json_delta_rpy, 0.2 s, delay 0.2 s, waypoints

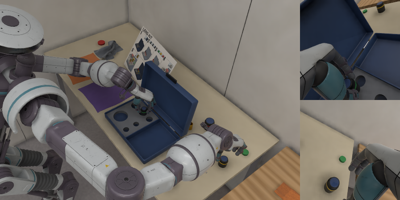R 685 -712 137, -1 1 -100, 97 -24 -1, 80, tips 21 8 153, 30 108 155, 6 109 154. L 586 -226 95, 0 1 -100, -82 57 1, 27, tips 23 -31 153, 31 -77 155, 6 -79 154. Base. Camera -86 -1047 1263, 46 53 -72, 77 -64 2

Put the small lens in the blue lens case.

{"right": {"position": {"x": 4.3, "y": 5.7, "z": -6.1}, "rotation": {"roll": 0.0, "pitch": -0.3, "yaw": 2.6}, "thumb": {"thumb_x": -0.3, "thumb_y": -0.6, "thumb_z": -0.1}, "index": {"index_x": 0.0, "index_y": -0.5, "index_z": -0.1}}, "left": {"position": {"x": 11.4, "y": -23.6, "z": -15.2}, "rotation": {"roll": -0.7, "pitch": -0.1, "yaw": 2.4}, "grip": 0.11, "thumb": {"thumb_x": 2.6, "thumb_y": -18.0, "thumb_z": -4.1}, "index": {"index_x": -0.9, "index_y": 12.4, "index_z": -4.0}, "middle": {"middle_x": -0.1, "middle_y": 4.1, "middle_z": -1.4}}, "base": {"forward": 0.0, "left": 1.0, "turn_left": 0.0}}
